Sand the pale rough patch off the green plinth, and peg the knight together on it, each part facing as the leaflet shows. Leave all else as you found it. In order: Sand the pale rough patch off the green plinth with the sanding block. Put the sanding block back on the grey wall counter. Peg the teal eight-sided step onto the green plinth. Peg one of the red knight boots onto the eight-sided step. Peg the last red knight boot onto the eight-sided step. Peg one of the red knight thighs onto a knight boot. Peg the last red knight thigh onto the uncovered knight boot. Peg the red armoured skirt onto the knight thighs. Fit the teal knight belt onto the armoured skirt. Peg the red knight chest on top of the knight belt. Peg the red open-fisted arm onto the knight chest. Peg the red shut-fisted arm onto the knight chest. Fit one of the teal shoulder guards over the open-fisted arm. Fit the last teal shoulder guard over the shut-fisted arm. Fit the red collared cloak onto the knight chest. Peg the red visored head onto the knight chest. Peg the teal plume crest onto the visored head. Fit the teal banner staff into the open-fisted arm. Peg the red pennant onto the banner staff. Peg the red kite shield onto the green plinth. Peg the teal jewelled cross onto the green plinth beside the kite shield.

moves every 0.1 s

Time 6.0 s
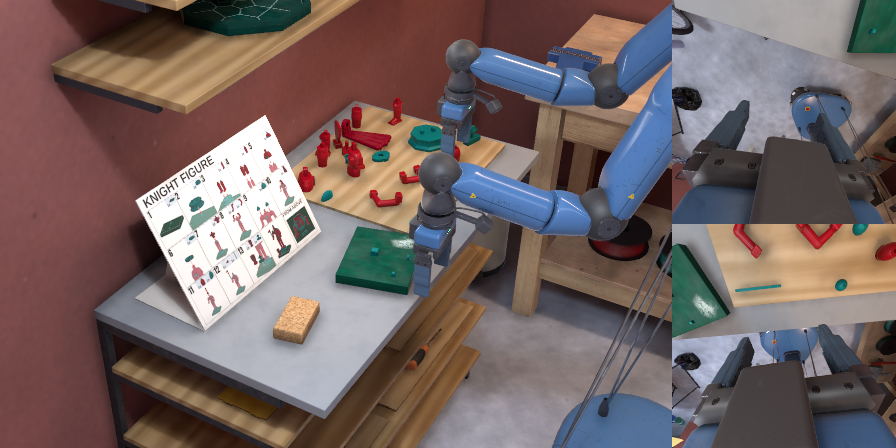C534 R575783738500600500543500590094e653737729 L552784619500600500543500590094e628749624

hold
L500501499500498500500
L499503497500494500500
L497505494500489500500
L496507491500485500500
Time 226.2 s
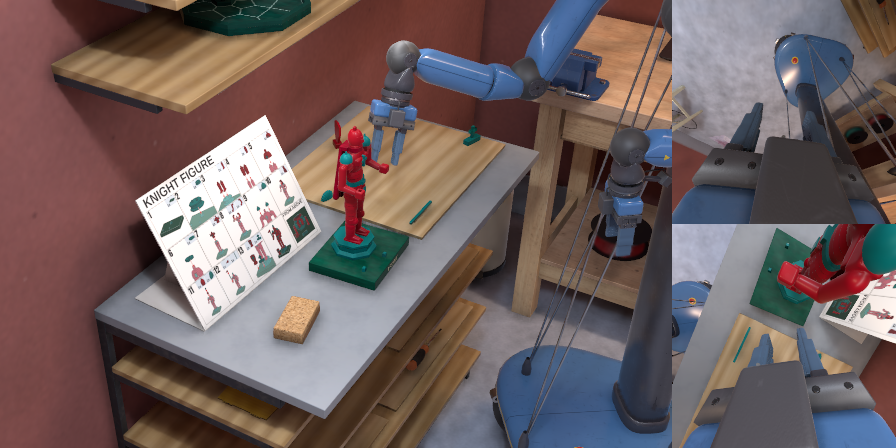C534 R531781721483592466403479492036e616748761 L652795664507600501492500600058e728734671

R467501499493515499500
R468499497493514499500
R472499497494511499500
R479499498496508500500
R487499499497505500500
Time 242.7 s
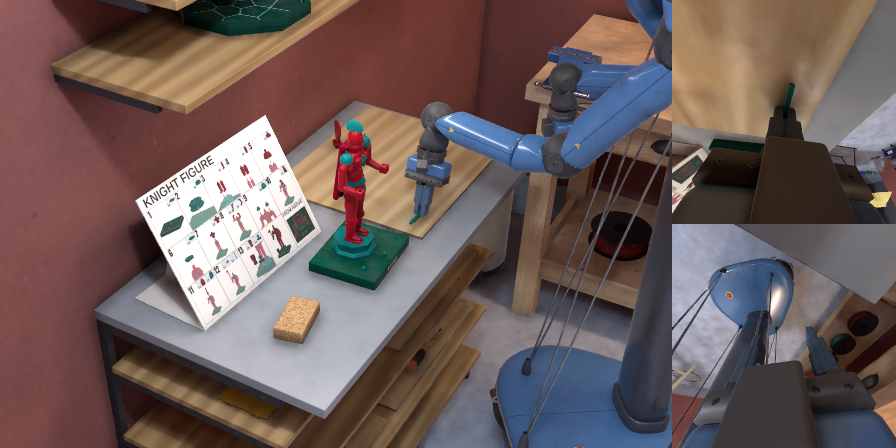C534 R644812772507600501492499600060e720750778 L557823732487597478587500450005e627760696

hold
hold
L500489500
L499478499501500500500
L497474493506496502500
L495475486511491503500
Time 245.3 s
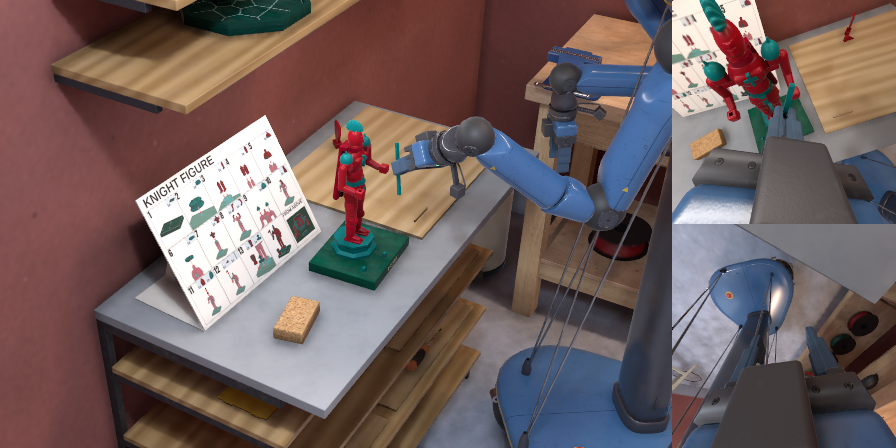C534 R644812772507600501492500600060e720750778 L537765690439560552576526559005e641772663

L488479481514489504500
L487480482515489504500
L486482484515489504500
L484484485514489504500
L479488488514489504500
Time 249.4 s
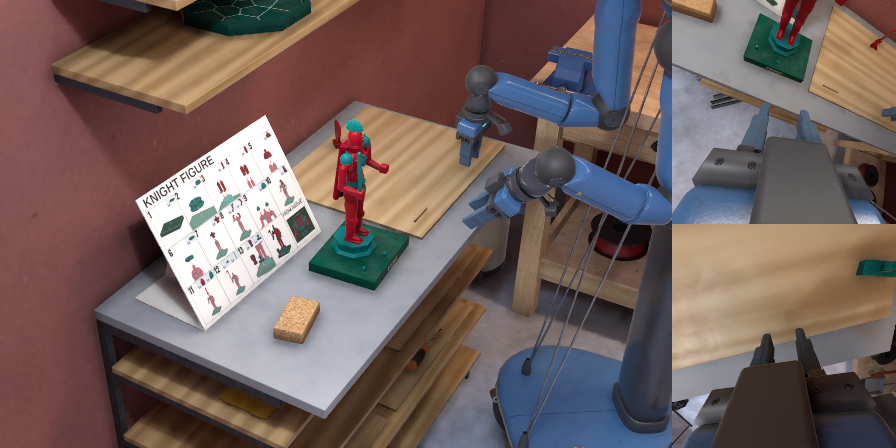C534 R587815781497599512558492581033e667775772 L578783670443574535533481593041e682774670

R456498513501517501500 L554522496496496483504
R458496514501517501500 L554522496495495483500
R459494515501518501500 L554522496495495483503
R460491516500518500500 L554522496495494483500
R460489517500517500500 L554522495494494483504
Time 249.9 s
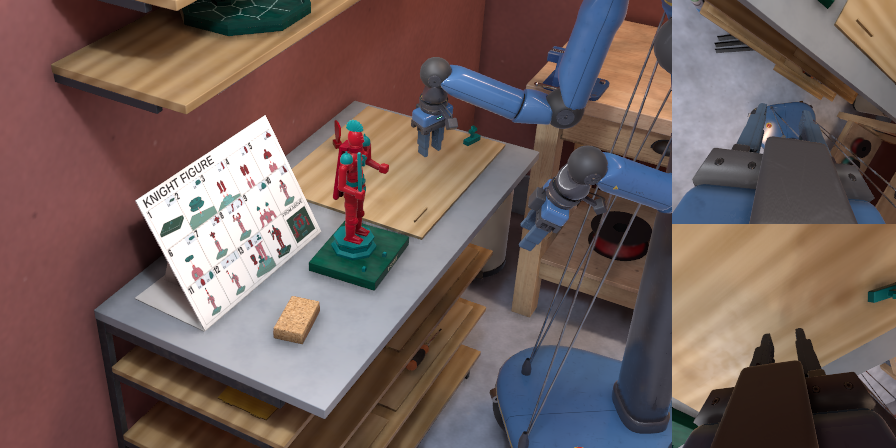C534 R563812789501599513582491556033e640773774 L608795668466591523517482597048e701767675

R462488518501517500500 L554521495493494483500
R464486519501518500500 L554520495493493484504
R465485519501518500500 L554520495493493484500
R467484519501517500500 L553519495493493485503
R471485517501515500500 L548517495493493487500
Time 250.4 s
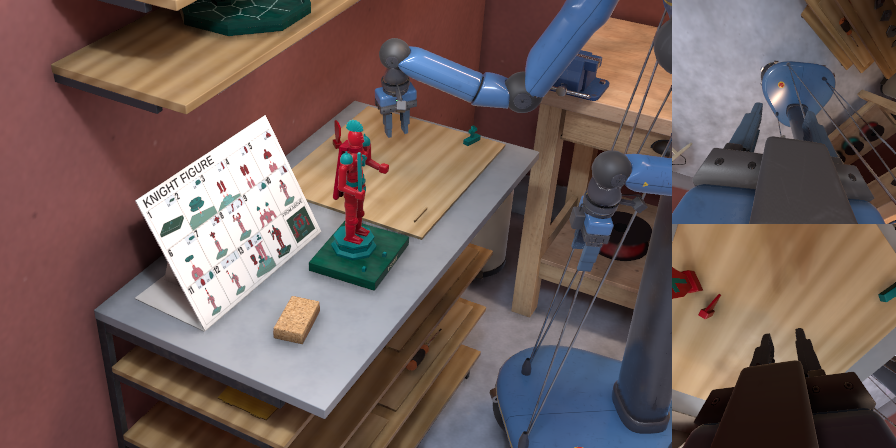C534 R543805800507599513596490525033e616765779 L638807665494599508500492600059e720756675

R476487514501513500500 L540514496494494489500
R483491510500509500500 L528510498496496492500
R489494507500506500500 L518506499497498494500
R494497504 L509503499
L503501499
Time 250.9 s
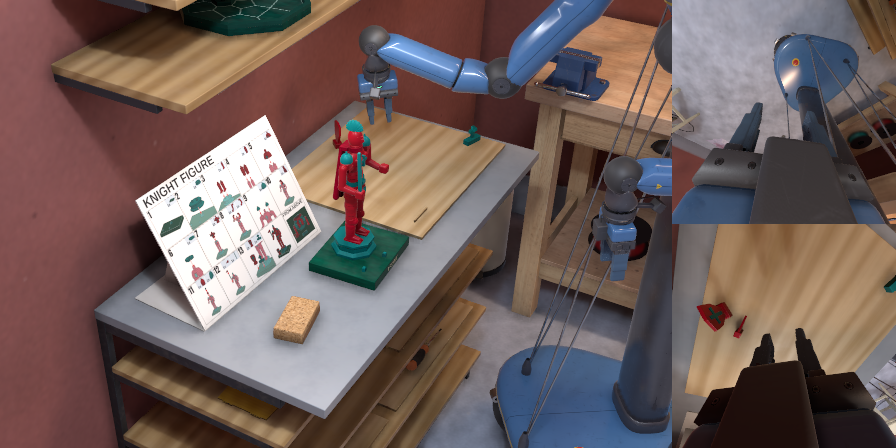C534 R534800805510599513599489509033e606758783 L652812664507600500493500600059e728750670

R500499500
hold
R501500500
R500505500e500505500 L500505500e500505499
R500513500e500513500 L500513500e500514499
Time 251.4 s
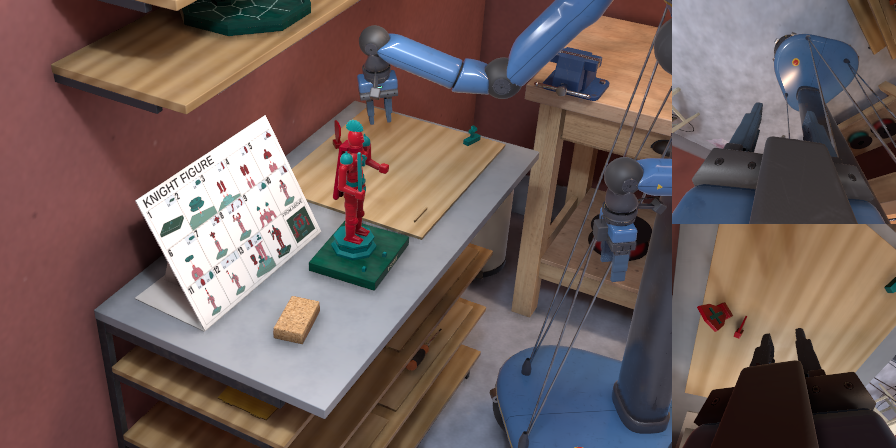C534 R534801805509599513599489510033e606759783 L653813664507600500493500600059e728751670

R500520499e500519500 L500520500e500520499
R500523500e500521500 L500523500e500521500
R500523500e500521500 L500523500e500521500
R500519500e500520500 L500518500e500521500
R500511500e499516500 L500510500e500516500
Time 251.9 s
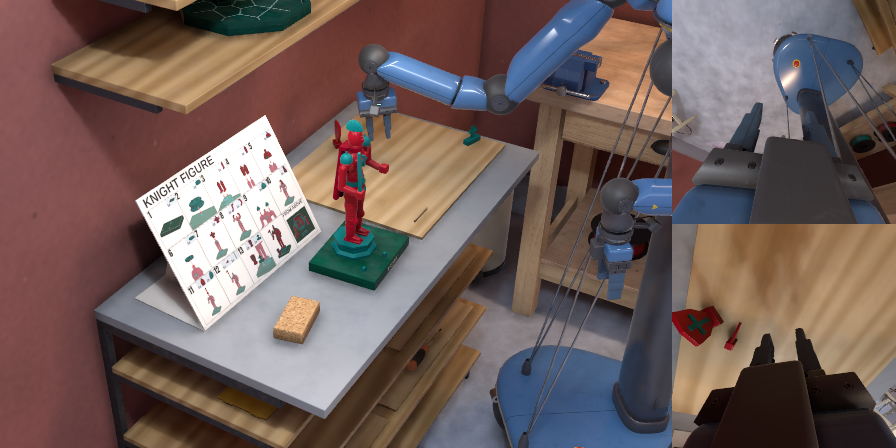C534 R534813805509599513599489510033e606771783 L653825664507600500493500600059e728762670

L500503500
hold
hold
hold
hold
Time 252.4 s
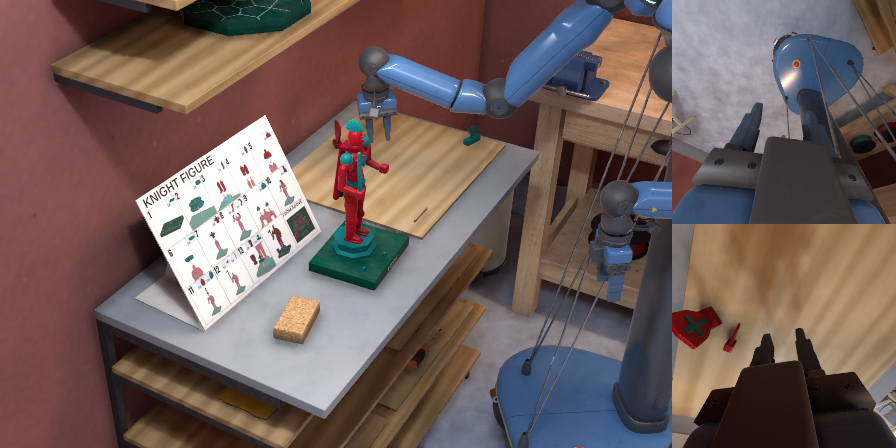C534 R534814805509599513599489510033e606772783 L653825664507600501493500600059e728764670

R496499499501503500500
R492498498501507501500
R487497497502511501500
R483497496502514502500
R480496495503515502500
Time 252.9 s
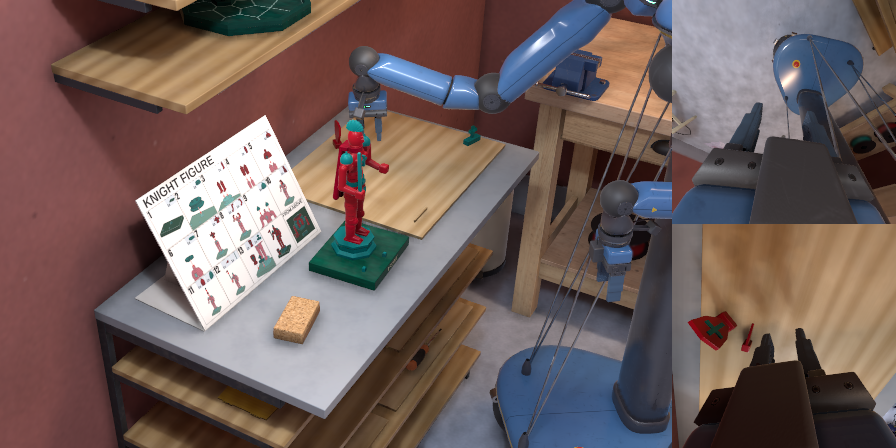C534 R528813804510599514599491490033e601769782 L652825664507600501493500600059e728764670

R480496495503515502500
R480495496503516502500
R480495496503516502500
R480496495503516503500
R481497495502515503500
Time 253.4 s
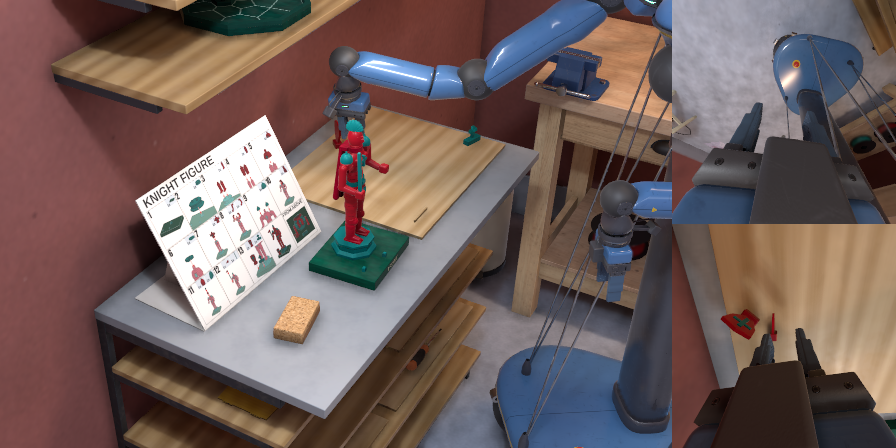C534 R516811801511598517592497460033e590759781 L652825664507600501493500600059e728764670

R483498497502513502500
R485500498502511502500
R491503499501508501500
R496505500501504501500
R499504500
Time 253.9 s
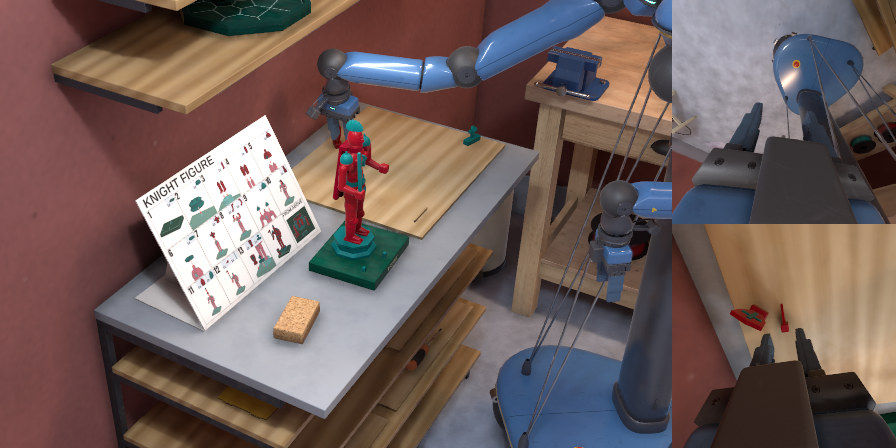C534 R511812801511598518584500446033e584751781 L652825664507600501493500600059e728764670

R500502500500500500500
R500500500
hold
R501501500
R502506501500501500500
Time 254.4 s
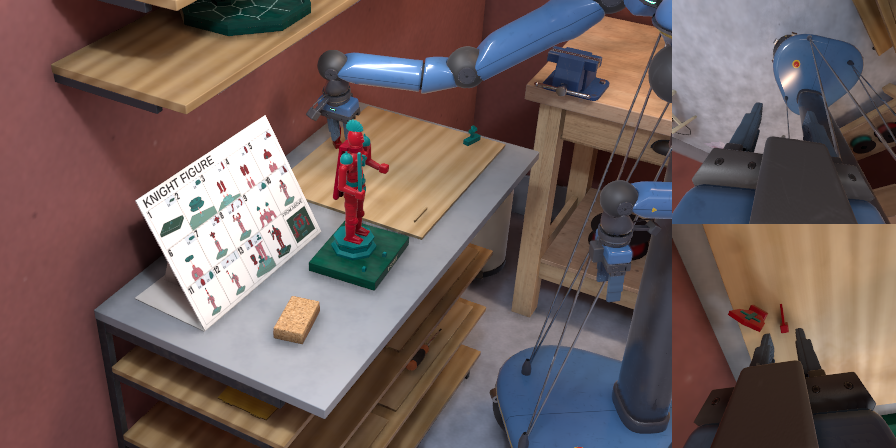C534 R511812801511598518584500446033e584751781 L652825664507600501493500600059e728764670

R503513503
R504518504
R503519504
R502516503
R501511502500500501500
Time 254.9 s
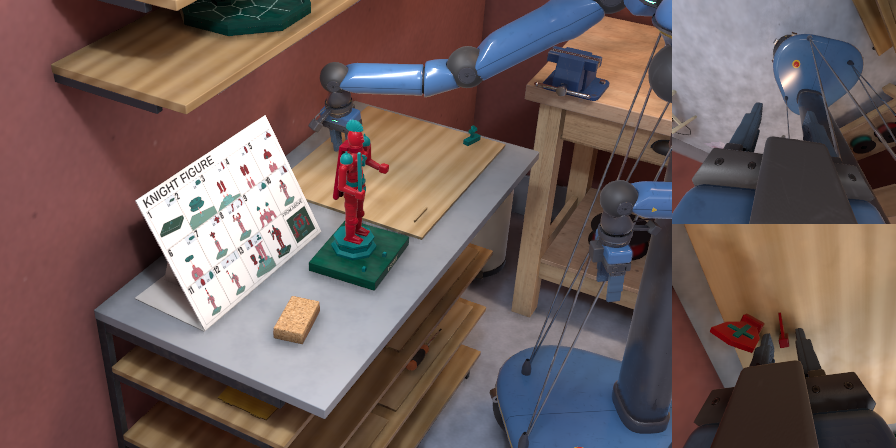C534 R512822802512598517584500446033e584751782 L652825664507600501493500600059e728764670

R501505501
hold
hold
R500500500500500500467
hold
hold
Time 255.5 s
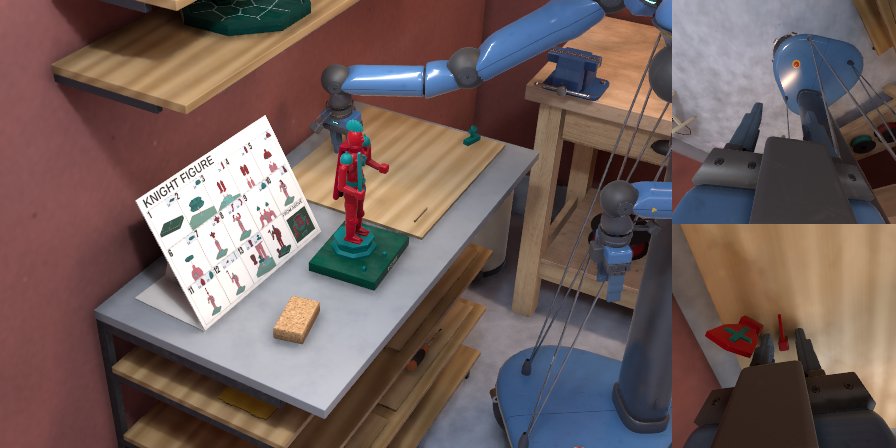C534 R513823803511598517584500446020e584752782 L652825664507600501493500600059e728764670

hold
hold
hold
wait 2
R500486500
R501472500
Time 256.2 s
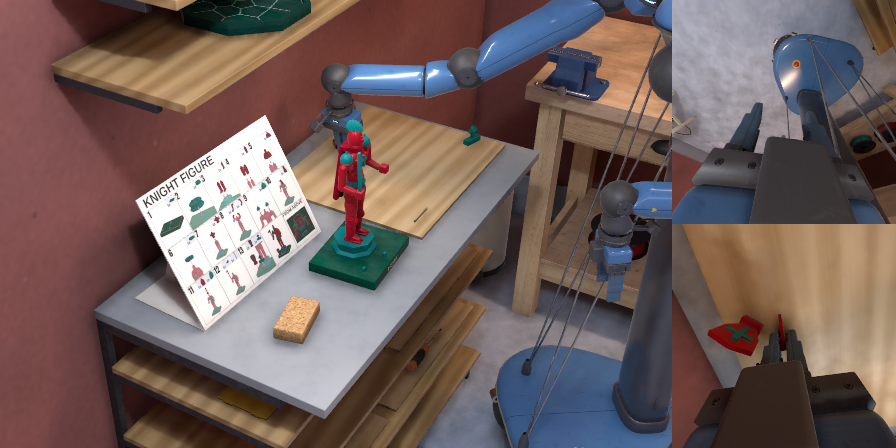C534 R513820803511598517584500446012e585753782 L652825664507600501493500600059e728764670

R510470501
R521477502
R527494502
R529510503
R524514502
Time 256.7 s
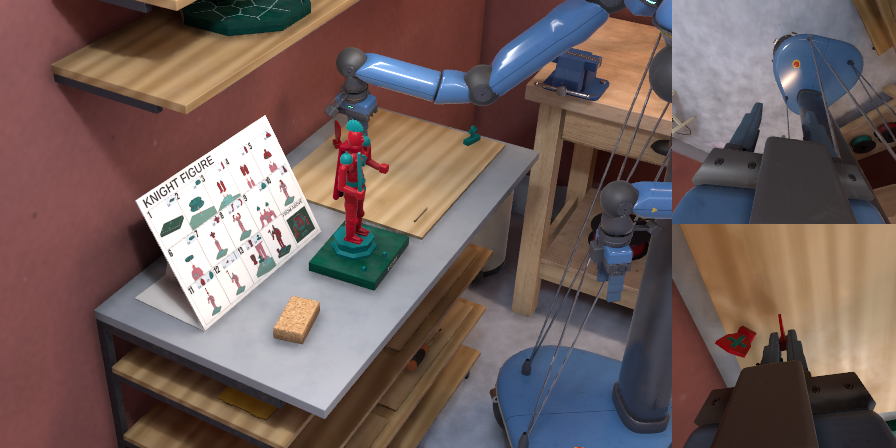C534 R523813804511598517584501446012e596764782 L653825664507600501493500600059e728764670

R516510501
R508505501
hold
hold
B501500499
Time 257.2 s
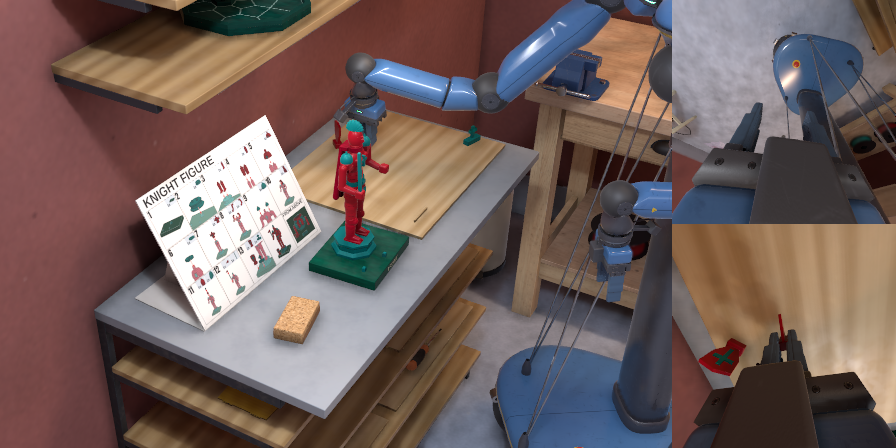C534 R528815804511598517584500446012e599768781 L652825664507600501493500600059e728764670

B504501489
B509504473
B515506456
B519508445
B521508441
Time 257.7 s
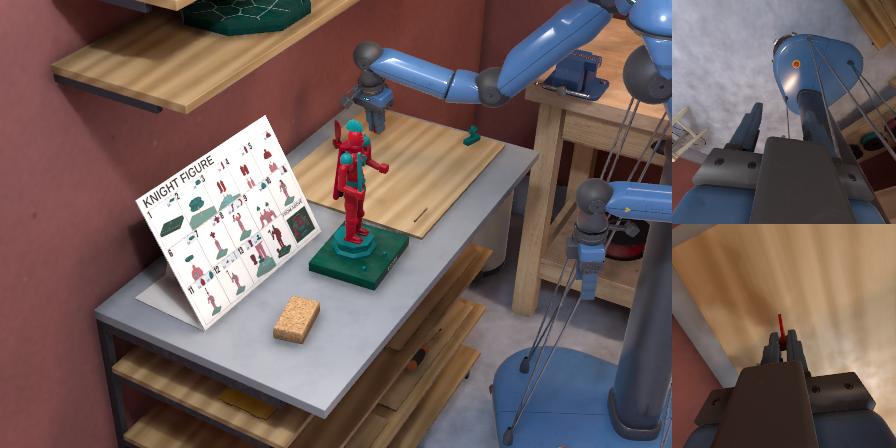C534 R535815822513598516575500434012e602768788 L638825665507600500507500600059e716764662

B519508445
B516506456
B510504472
B503501489
L502500500
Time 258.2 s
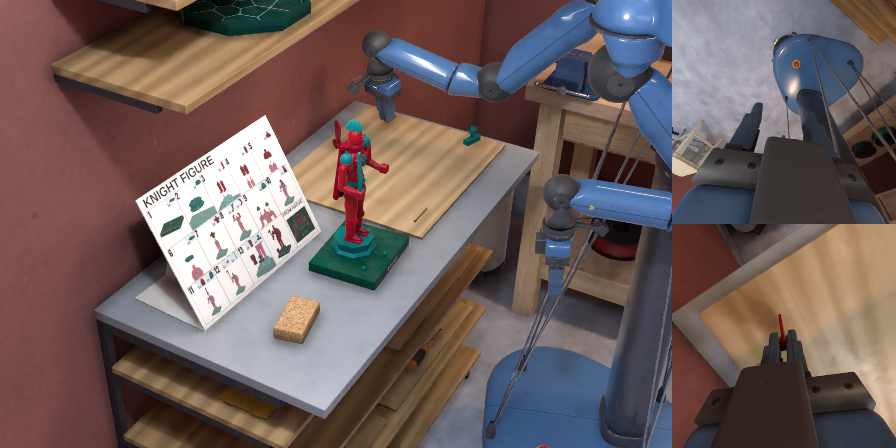C534 R541816836515598514567500426012e605768796 L625825668507600499519500598059e700764655

R502498499
hold
hold
hold
hold
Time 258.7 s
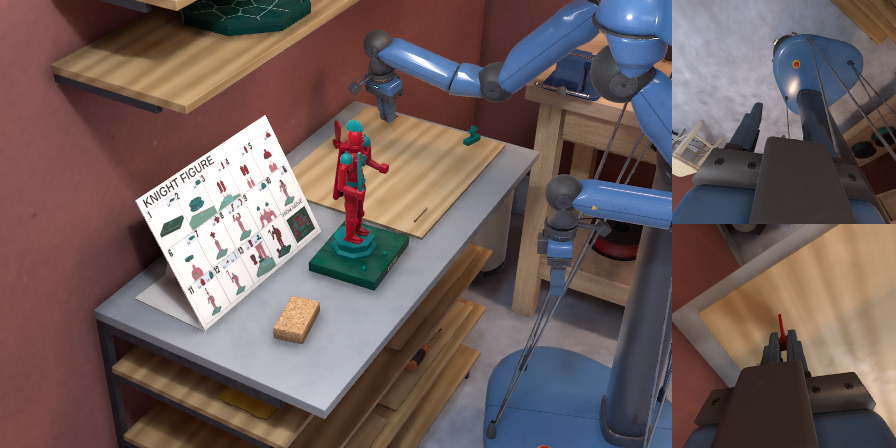C534 R541816836515598514567500426012e605768796 L626826668507600499519500598059e700764655

hold
hold
R495495495501497501500
R487491490502493502500
R478486484503488503500
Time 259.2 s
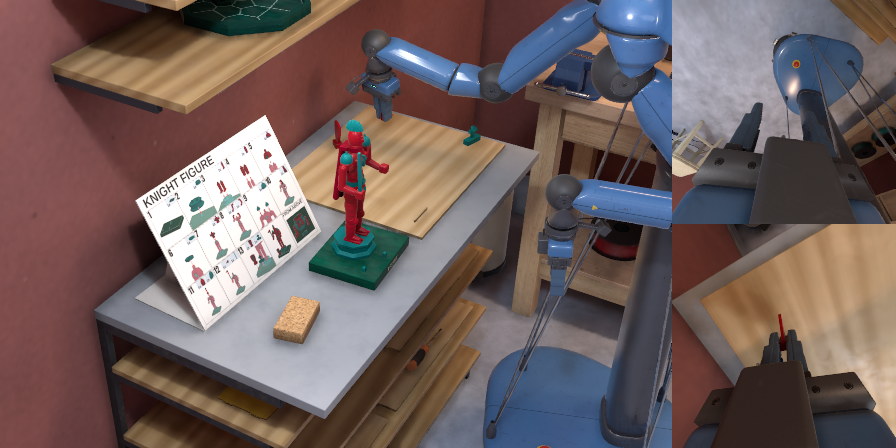C534 R538813833512598517572503431012e604768794 L626825668507600499519500598059e700764655

R473482479504485504500
R471480475504484505500
R470479474504483505500
R471479474505483505500
R472479473505483505500
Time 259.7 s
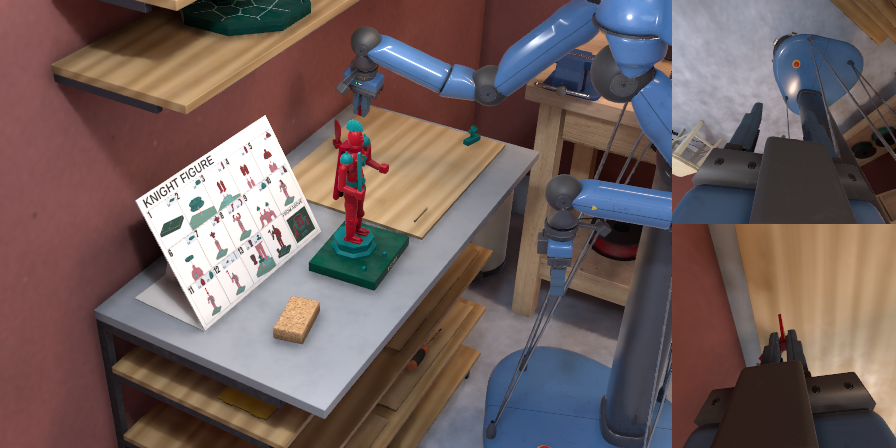C534 R521802819496596527590515458012e599766787 L626825668507600499519500598059e700764655

R472479470504483505500
R472478468505483505500
R474476466505483505500
R476476464505483505500
R477476463505484505500
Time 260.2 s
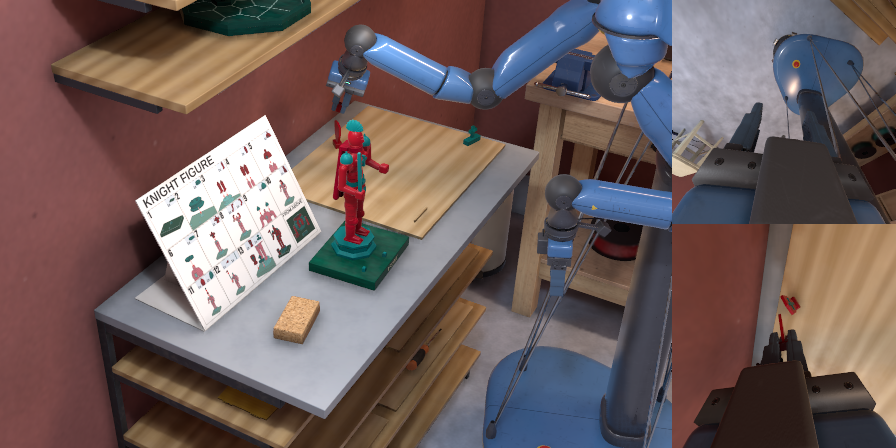C534 R507789800477592532596527492012e595763777 L626826668507600499519500598059e700764655

R479476461505484504500
R481476459505483505500
R482475458505483505500
R484474457505483505500
R485473456505484505500
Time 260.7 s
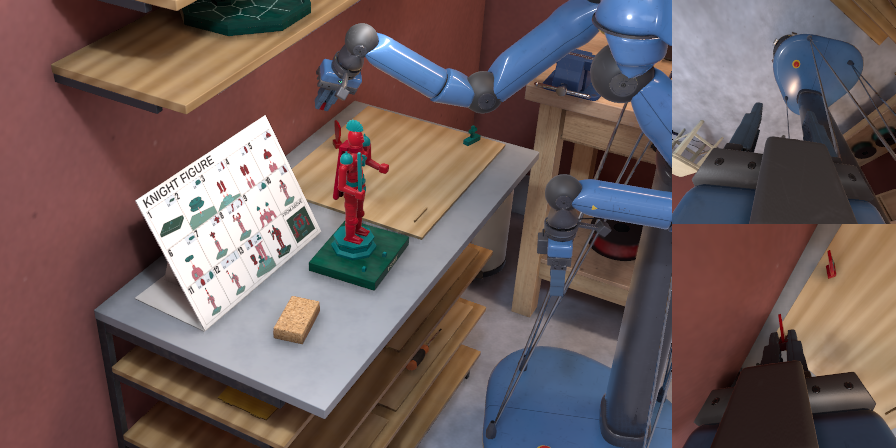C534 R496775777459586531590534525012e592760767 L626826668507600499519500598059e700764655

R488473455506484506500
R490473454506484506500
R491472454505484505500
R493471455506483505500
R496472457507483505500
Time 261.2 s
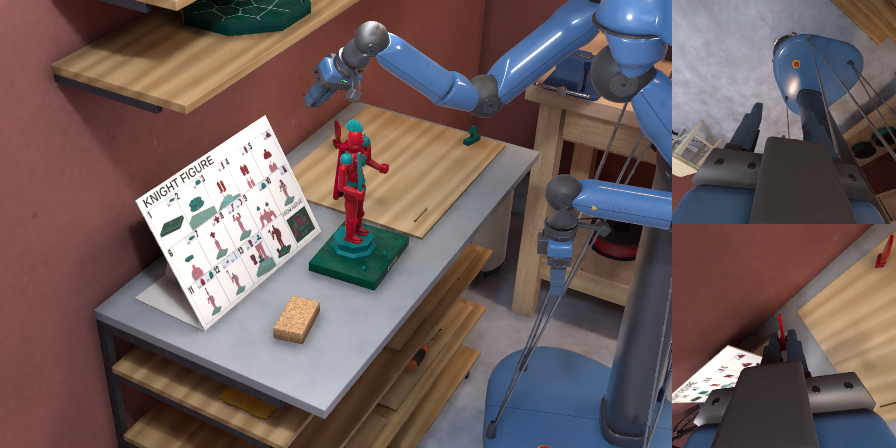C534 R491759751442577524574538556012e591757755 L626826668507600499519500598059e700764655

R498471458507484504500
R500471458507484503500
R501472458507484502500
R502474460507484503500
R503477461507483503500
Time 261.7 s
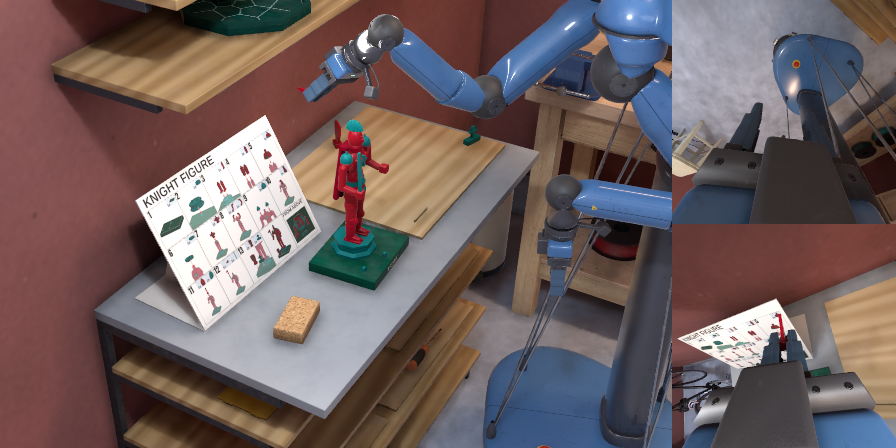C534 R492744728431571515550532581012e590752745 L626826668507600499519500598059e700764655

R503479459507483502500
R502481458506483500500
R502487457505483498500
R503493458505483497500
R504497462505483497500
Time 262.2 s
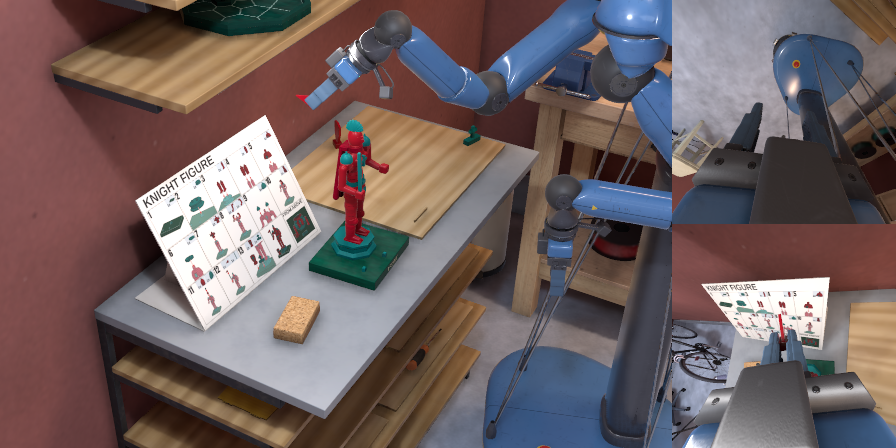C534 R493737705430572500521521596012e589745735 L626826668507600499519500598059e700764655

R504499467506483496500
R505501474507484495500
R506502480508486494500
R506504484509486493500
R506503486509486492500
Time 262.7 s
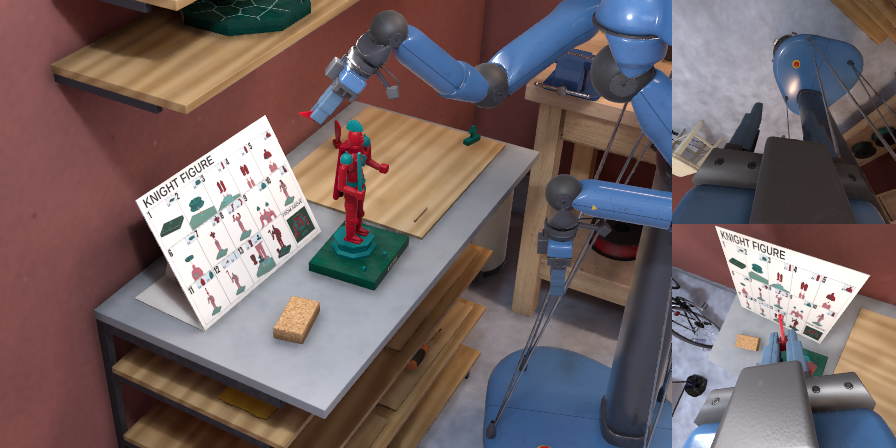C534 R496738692440580492493505600012e588737730 L626825668507600499519500598059e700764655

R507503487509486492500
R508503488509486493500
R509503488508485493500
R509502488507485493500
R510502489506485493500
